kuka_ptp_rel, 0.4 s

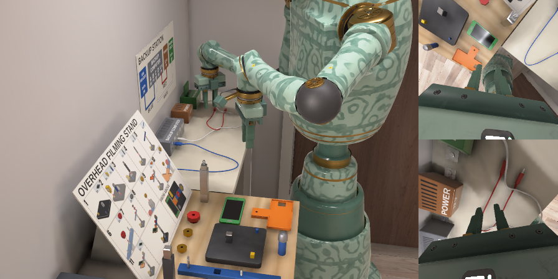R joints 7 3 28 109 60 -146 108, 333 -399 64, 0 1 -100, -97 -22 -1, 26. L joints 78 49 -90 130 106 -105 115, 338 177 207, 0 0 -100, 0 -100 0, 28. Torso joints 383. Base. Camera 656 1329 846, -16 -87 -47, -98 19 -1

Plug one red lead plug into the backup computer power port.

R: PTP_REL {A1 0.21, A2 -0.99, A3 4.92, A4 -1.18, A5 -4.64, A6 3.86, A7 6.95}
